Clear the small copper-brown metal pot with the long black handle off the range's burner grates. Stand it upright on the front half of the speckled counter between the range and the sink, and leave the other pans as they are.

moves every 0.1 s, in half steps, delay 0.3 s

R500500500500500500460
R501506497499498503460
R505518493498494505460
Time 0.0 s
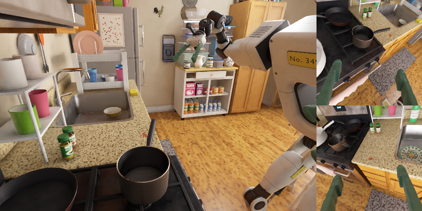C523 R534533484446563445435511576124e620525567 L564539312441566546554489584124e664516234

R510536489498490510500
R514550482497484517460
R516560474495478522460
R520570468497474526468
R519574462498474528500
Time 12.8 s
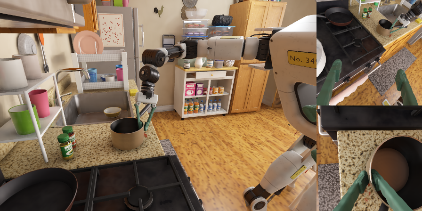C523 R484605424488591461407477473004e545520504 L564539312441566546554489584124e665516234

hold
hold
hold
R502494504
R502482508
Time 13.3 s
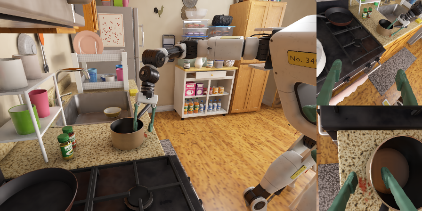C523 R484605424488591461407477473056e545520504 L564539312441566546554489584124e665516234

R501464515
R501444521
R508428530
R514414538
R527412542
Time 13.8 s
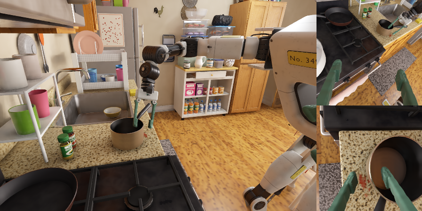C523 R484600426488591461407476473056e545518506 L564539312441566547554489584124e665516234

R544420545
R562436546
R578454542e546472569
R584472537499498498500e546472569
R581486530e542486560
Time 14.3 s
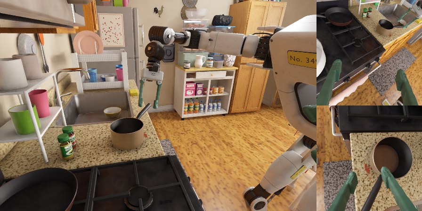C523 R491578437488591461407476474056e551508517 L564539312441566547554489584124e665516234

R569496522e532502544
R545496514e523500529
R527502509
hold
R503502501
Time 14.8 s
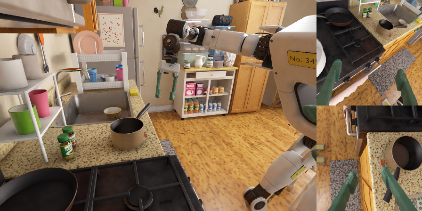C523 R511572445487591460407475473056e562504534 L565539312441566547554489584124e665516234

hold
hold
R500500500
hold
hold
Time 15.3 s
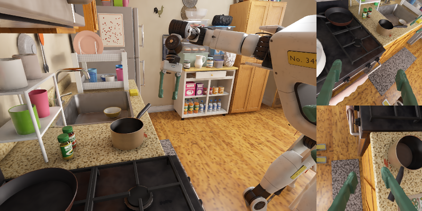C523 R513572446489591460407476473056e564504536 L564539312441566547554489584124e665516234

hold
hold
hold
hold
hold
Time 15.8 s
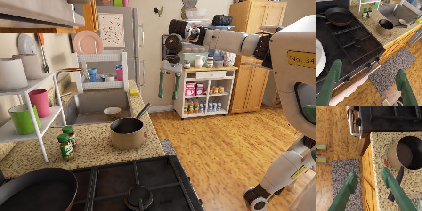C523 R513572446489591460407476473056e564504536 L564539312441566546554489584124e665516234

done
